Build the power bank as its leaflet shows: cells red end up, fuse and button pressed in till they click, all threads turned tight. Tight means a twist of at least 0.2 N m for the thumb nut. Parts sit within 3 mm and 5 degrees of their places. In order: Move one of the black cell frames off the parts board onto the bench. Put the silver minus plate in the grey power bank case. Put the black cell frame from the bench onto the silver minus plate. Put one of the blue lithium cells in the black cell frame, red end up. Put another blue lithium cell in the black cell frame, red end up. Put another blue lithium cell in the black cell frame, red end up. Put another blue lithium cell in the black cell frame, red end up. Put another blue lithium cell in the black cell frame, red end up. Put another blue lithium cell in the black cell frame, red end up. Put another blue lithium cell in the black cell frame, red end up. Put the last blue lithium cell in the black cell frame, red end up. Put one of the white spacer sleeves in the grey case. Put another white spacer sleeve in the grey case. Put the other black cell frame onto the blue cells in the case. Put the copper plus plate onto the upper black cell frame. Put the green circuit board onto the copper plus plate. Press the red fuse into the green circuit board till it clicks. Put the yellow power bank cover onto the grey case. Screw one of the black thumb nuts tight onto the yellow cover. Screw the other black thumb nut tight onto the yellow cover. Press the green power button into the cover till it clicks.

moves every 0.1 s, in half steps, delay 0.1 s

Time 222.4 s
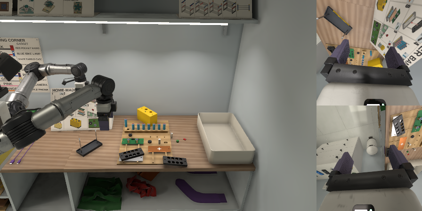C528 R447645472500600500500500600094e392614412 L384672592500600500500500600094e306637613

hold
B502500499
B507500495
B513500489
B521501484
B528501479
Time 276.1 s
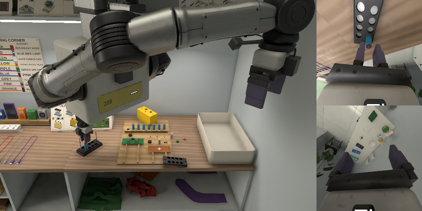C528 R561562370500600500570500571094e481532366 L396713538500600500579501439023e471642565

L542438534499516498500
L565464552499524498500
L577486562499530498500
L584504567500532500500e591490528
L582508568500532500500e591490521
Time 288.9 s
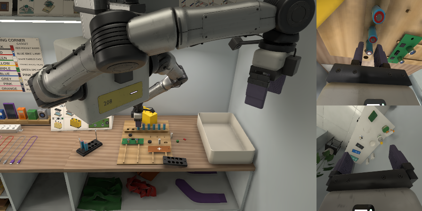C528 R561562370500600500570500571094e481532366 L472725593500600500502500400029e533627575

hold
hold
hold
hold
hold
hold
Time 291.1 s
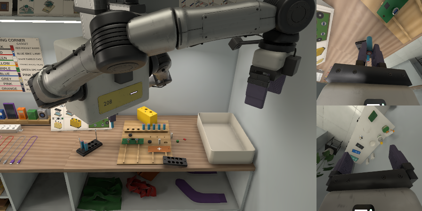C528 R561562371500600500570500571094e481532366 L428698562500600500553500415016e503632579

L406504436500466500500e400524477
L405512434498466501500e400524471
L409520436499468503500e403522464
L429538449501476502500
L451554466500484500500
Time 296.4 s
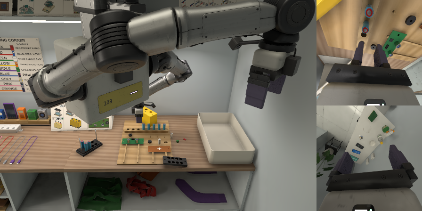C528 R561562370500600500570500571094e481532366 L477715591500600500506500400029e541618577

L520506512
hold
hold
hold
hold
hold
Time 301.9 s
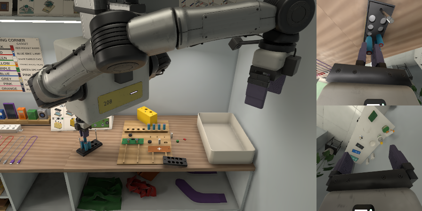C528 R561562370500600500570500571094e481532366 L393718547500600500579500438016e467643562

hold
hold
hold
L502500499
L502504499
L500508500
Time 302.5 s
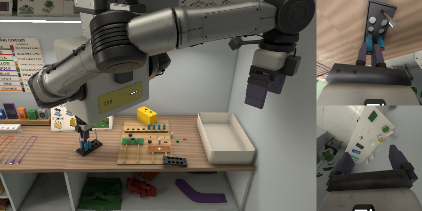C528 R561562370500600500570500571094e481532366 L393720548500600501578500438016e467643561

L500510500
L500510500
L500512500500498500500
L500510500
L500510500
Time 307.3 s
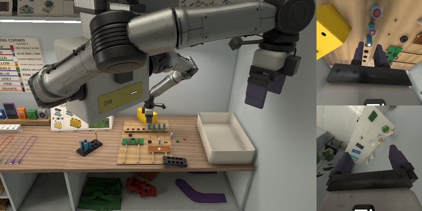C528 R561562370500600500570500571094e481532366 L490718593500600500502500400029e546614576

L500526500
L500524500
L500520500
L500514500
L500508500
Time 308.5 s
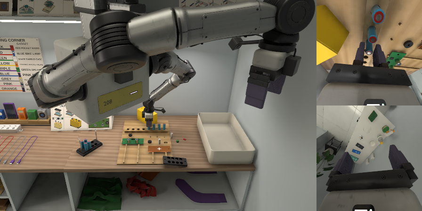C528 R561562370500600500570500571094e481532366 L490725593500600500502500400018e543619575

hold
hold
hold
L500472500
L500442500
L500416500e531450504
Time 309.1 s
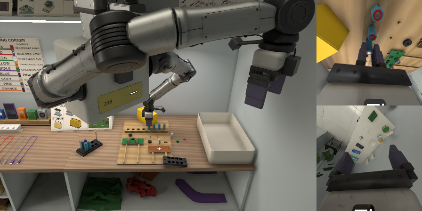C528 R561562370500600500570500571094e481532366 L490719593500600500502500400016e545615576

L488410495500496500500e529450503
L460422480499488498500e510470506
L430442464499480498500
L410462452500474500500
L404476448500472500500
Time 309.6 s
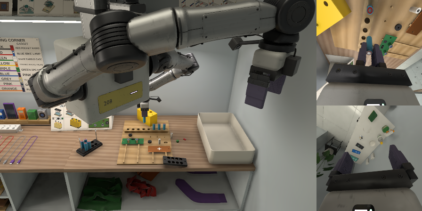C528 R561562370500600500570500571094e481532366 L478701587500600500515500401016e546610577

L401486447500472500500
L398492446500470500500
L398496446500470500500
L398496446498470501500e422554502
L399494448498472501500
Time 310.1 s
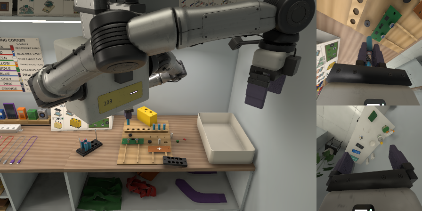C528 R561562370500600500570500571094e481532366 L452699573500600500540500408016e527623580

L400494445500472500500
L401494447501470502500
L400496445500470500500
L401500447500472500500
L399506448500472500500e399532478
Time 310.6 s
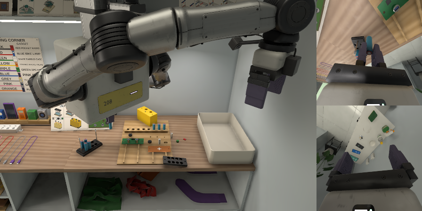C528 R561562370500600500570500571094e481532366 L425698559500600500563500422016e502633579

L401512447500470500500e400530471
L406522447500472500500
L425538460501478502500
L448554473501484502500
L478564487
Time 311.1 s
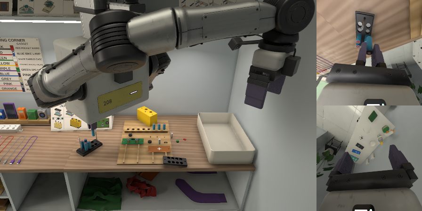C528 R561562370500600500570500571094e481532366 L404706548500600500578500438016e480639570

L494564496
L503560501
L501550502
L500530500
hold
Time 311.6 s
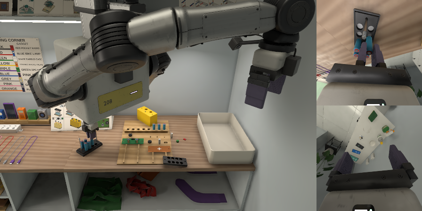C528 R561562370500600500570500571094e481532366 L403720547500600500579500439016e477644565

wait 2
L500500500
hold
L500502500
L502506499
L502510499
L500512500
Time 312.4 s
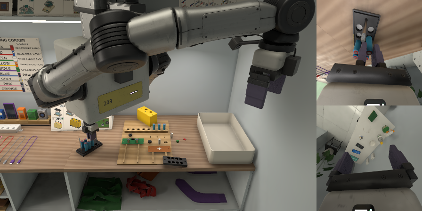C528 R561562370500600500570500571094e481531366 L403721547500600500579500438016e477644565

L500510500
L500510500
L500510500
L500510500
L500508500
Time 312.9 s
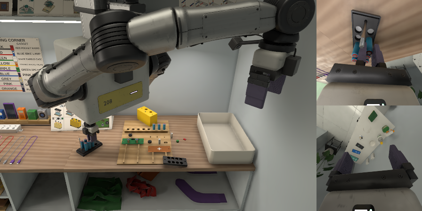C528 R561562370500600500570500571094e481531366 L403724547500600500579500438016e476645564

L500506500
L500504500500498500510e502508495
L500502500500498500507
hold
hold
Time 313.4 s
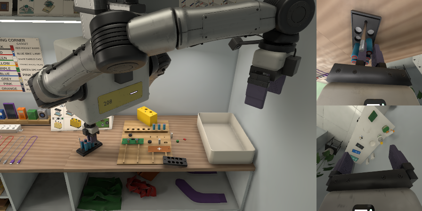C528 R561562370500600500570500571094e481532366 L403725547500600500579500439018e477646563

hold
hold
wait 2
L500480500
L500456500500502500506
L507430505
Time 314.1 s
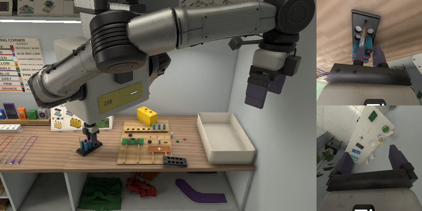C528 R561562370500600500570500571094e481532366 L403721547500600501579501439023e477644565

L522420511499506498500
L549436526499514498500
L577466537500522500500
L595490546500524500500e599486526
L598502546500526500500e599486519
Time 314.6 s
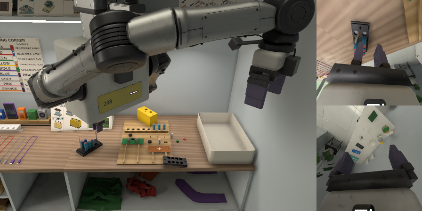C528 R561562370500600500570500571094e481532366 L418708554500600501570501429029e494638574

L596506547499526498500e596482516
L596506547499526498500
L599506548500526500500
L598506546500526500500
L598506546500526500500
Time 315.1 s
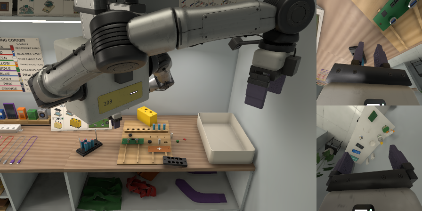C528 R561562370500600500570500571094e481532366 L444709566500600500551500414029e518631577

L596504547500526500500
L597504549500526500500
L596504547500526500500e573460494
L596506547500526500500e570460491
L598508546500526500500
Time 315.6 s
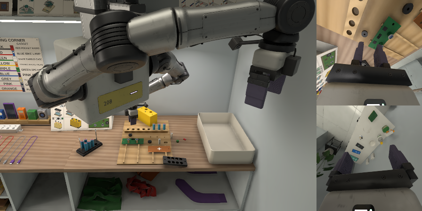C528 R561562370500600500570500571094e481532366 L469710579500600500529500404029e538620577

L596510547500524500500
L596514547500524500500
L593520545500524500500
L584522540500524500500
L566518532500518500500
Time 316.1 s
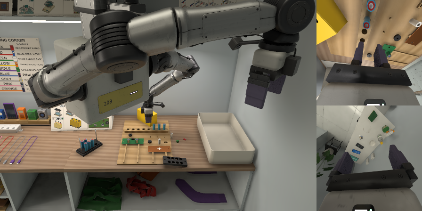C528 R561562370500600500570500571094e481532366 L493715591500600500507500400029e549611575

L545512522500512500500
L521506510
L506502504
hold
hold
L500514500
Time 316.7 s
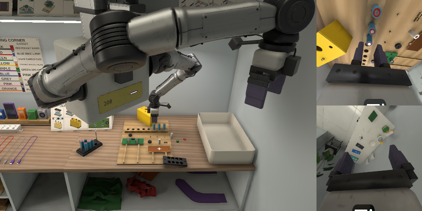C528 R561562370500600500570500571094e481532366 L499716594500600500502500400029e551609575

L499528498
L499532498
L499526498
L501522502
L500520500
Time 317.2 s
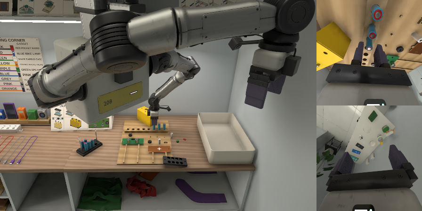C528 R561562370500600500570500571094e481532366 L499722593500600500502500400029e548614574

L500514500
L500508500
hold
hold
L500500500500500500471
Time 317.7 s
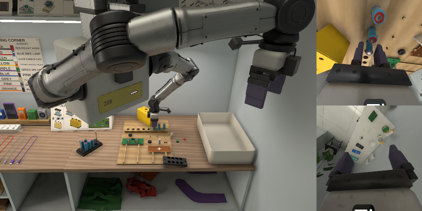C528 R561562370500600500570500571094e481532366 L499725593500600500502500400029e547616574

hold
hold
hold
hold
hold
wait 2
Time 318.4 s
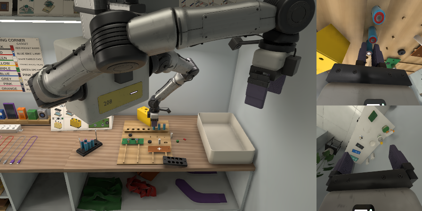C528 R561562370500600500570500571094e481532366 L499725593500600500502500400016e547616574

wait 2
L500472500
L500442500
L498418501
L491414496500498500500
L463424485500492500500
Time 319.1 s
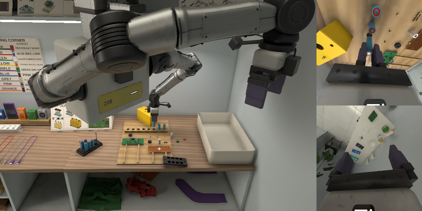C528 R561562370500600500570500571094e481532366 L499710593500600501503501400016e553605575

L434442473497484499500
L410460465497478499500e477524507
L404474462500476500500
L403484460500476500500
L399488462500476500500
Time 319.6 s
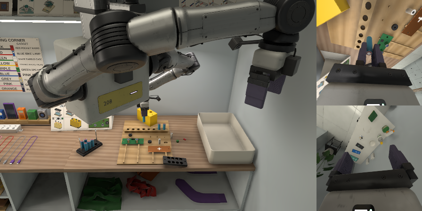C528 R561562370500600500570500571094e481532366 L477700584500600500521500402016e546610577

L399490462500476500500
L400492459500476500500
L400492459500474500500
L400492459500474500500
L400490459499476503500e420546501
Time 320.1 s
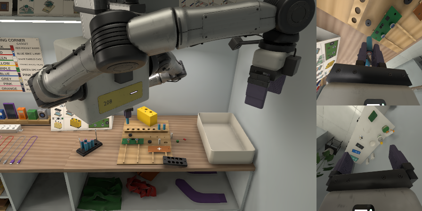C528 R561562370500600500570500571094e481532366 L451698574501600500543500410016e527622580

L400490459499476503500
L401492461500476500500
L399490462500474500500
L401492461500474500500
L400492459500476500500
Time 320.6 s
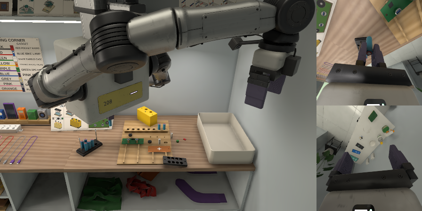C528 R561562370500600500570500571094e481532366 L425695564500600500562500422016e503631580

L400494459500476500500e402520480
L401498461500476500500e403520473
L409518463501478502500
L418540468501480502500
L445560476500486500500
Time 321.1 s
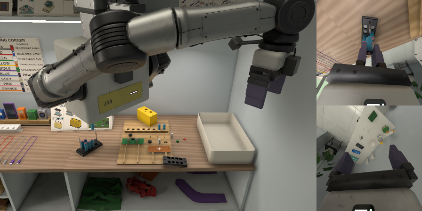C528 R561562370500600500570500571094e481532366 L400699554500600500577500436016e478636573

L471572488500492500500
L492574497
L500568500
L502560499
L502550499
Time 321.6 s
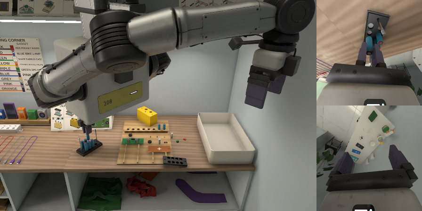C528 R561562370500600500570500571094e481532366 L396716552500600500579500439016e472641565

L503532501
hold
hold
hold
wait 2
L498504501
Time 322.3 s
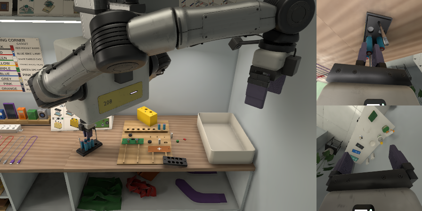C528 R561562370500600500570500571094e481532366 L396720552500600500579500439016e471643564

L499508503
L500510500
L500510500
L500510500
L500510500
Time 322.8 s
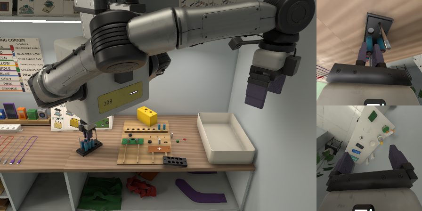C528 R561562370500600500570500571094e481532366 L396723553500600500579500439016e470643563

L500510500
L500508500
L500508500
L500506500500500500510
L500504500500500500507
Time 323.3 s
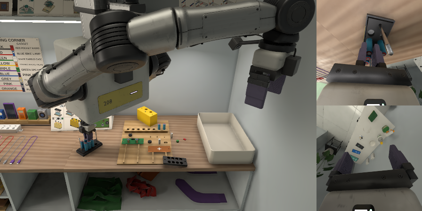C528 R561562370500600500570500571094e481532366 L396725553500600500579500439016e470644562

hold
hold
hold
hold
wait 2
L500478500e510500506
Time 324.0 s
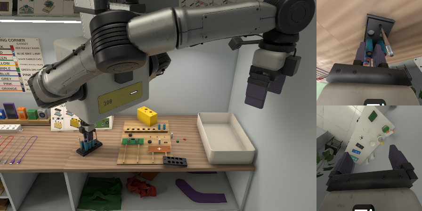C528 R561562370500600500570500571094e481532366 L396725553500600500579500439023e470644562

L502454499500500500506
L509430504500502500500
L522418511500506500500
L551434521500512500500
L583464530499518498500
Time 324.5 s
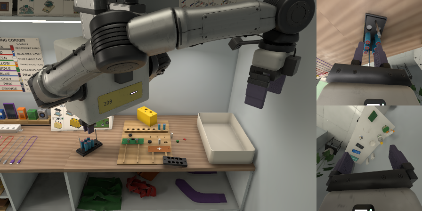C528 R561563371500600500570500571094e481532366 L401709555499600500576501435029e478639570

L601488536499522498500
L603498539500524500500e601490522
L602504537500524500500e602490515
L602506537499524498500
L602506537500524500500
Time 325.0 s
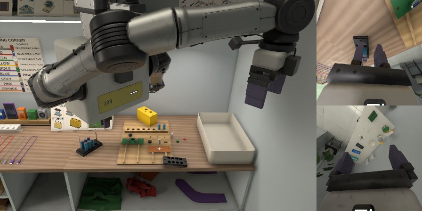C528 R561562370500600500570500571094e481532366 L428708564500600500561500421029e504635576

L601506540500524500500
L602506537500522500500
L601506538500522500500
L601506538500524500500e584464497
L602506537499524498500e580462495
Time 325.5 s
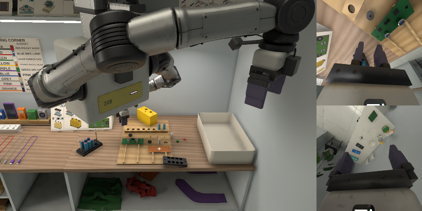C528 R561562370500600500570500571094e481532366 L454709574500600500543501410029e528626578

L602506537499524498500e575458493
L602506537500524500500
L601506538500522500500
L600508537500522500500
L601510538500524500500
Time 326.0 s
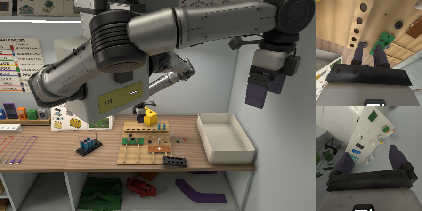C528 R561562370500600500570500571094e481532366 L481711584500600500523500403029e545615576

L602516537500524500500
L597520536500522500500
L589522533500520500500
L569518525500516500500
L548512518500510500500
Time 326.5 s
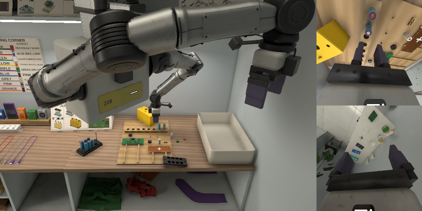C528 R561562370500600500570500571094e481532366 L505715593500600500504500400029e554606574

L522506509
hold
hold
hold
hold
L500516500
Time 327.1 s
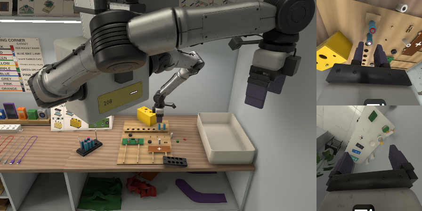C528 R561562370500600500570500571094e481532366 L508716594500600500502500400029e554606574

L500530500
L499534498500502500500
L499526498
L500516500
L500508500
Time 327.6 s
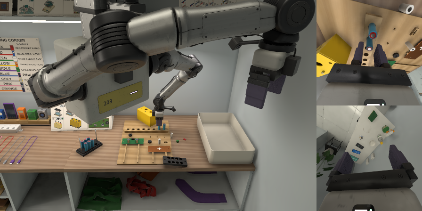C528 R561562370500600500570500571094e481532366 L508723594500600500501500400029e552611573

L500504500
hold
hold
L500500500500500500471
hold
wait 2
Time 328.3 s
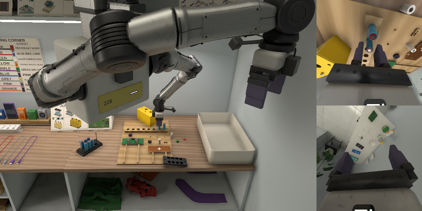C528 R561562370500600500570500571094e481532366 L508724594500600500501500400027e551611573

hold
hold
hold
hold
L500472500
L500442500
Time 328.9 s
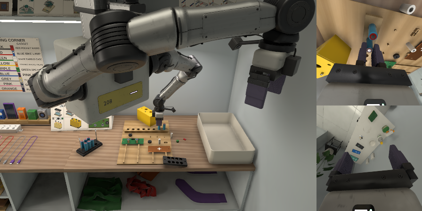C528 R561562370500600500570500571094e481532366 L507723593500600500501500400016e552610573

L500418500500498500500
L491410496500496500500
L463420485500490500500
L433438474500484500500
L409456463498478501500
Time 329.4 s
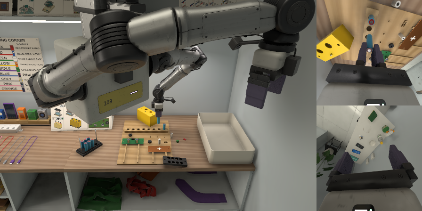C528 R561562371500600500570500571094e481532366 L503703592500600501507501400016e557598574

L402468458498476501500e473536509
L400478459500476500500e464552509
L399486455500474500500
L397488456500474500500
L398488458500474500500
